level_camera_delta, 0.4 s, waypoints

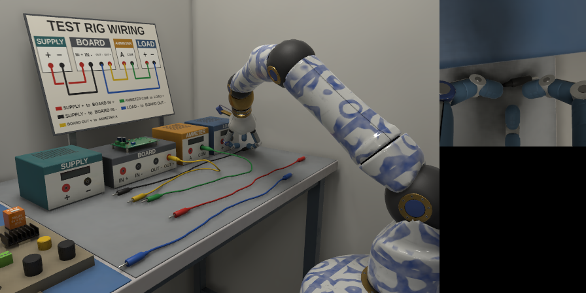R 80 299 1196, 8 83 55, 92 -27 27, 26, tips 0 -21 133, 18 10 133, -18 10 132. Base. Camera 323, 0 25 97, 100 0 0

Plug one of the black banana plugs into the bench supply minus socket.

R502518511500500500501t500500500i500500500m500500500 B500500500
